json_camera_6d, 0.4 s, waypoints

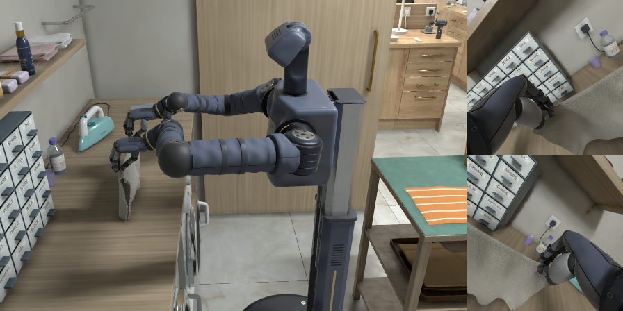R -386 -73 1645, -46 80 39, -89 -39 -24, 0, tips 14 32 123, 21 46 124, 5 47 125, -12 47 122, -28 49 109. L -375 33 1438, -45 80 38, 89 39 24, 0, tips 18 -32 123, 22 -48 125, 5 -45 124, -12 -47 121, -27 -49 109. Base. Camera 1774, -1 -89 -45
{"right": {"position": [-0.386, -0.073, 1.645], "rotation": [0.042, 0.458, -0.888, -0.889, -0.389, -0.242], "gripper": 0.000, "thumb": [0.014, 0.032, 0.123], "index": [0.021, 0.046, 0.124], "middle": [0.005, 0.047, 0.125], "ring": [-0.012, 0.047, 0.122], "little": [-0.028, 0.049, 0.109]}, "left": {"position": [-0.375, 0.033, 1.438], "rotation": [-0.041, -0.450, 0.892, 0.890, 0.390, 0.237], "gripper": 0.000, "thumb": [0.018, -0.032, 0.123], "index": [0.022, -0.048, 0.125], "middle": [0.005, -0.045, 0.124], "ring": [-0.012, -0.047, 0.121], "little": [-0.027, -0.049, 0.109]}, "base": [0.000, 0.000, 0.000]}

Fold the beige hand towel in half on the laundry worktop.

{"right": {"position": [-0.335, -0.046, 1.663], "rotation": [0.043, 0.455, -0.889, -0.840, -0.465, -0.278], "gripper": 0.001, "thumb": [0.020, 0.069, 0.105], "index": [0.018, 0.026, 0.113], "middle": [0.006, 0.037, 0.118], "ring": [-0.012, 0.047, 0.122], "little": [-0.028, 0.049, 0.109]}, "left": {"position": [-0.325, 0.061, 1.455], "rotation": [-0.043, -0.449, 0.893, 0.841, 0.466, 0.275], "gripper": 0.000, "thumb": [0.020, -0.070, 0.104], "index": [0.018, -0.026, 0.113], "middle": [0.005, -0.036, 0.118], "ring": [-0.012, -0.047, 0.122], "little": [-0.027, -0.049, 0.109]}, "base": [0.000, 0.000, -0.001]}
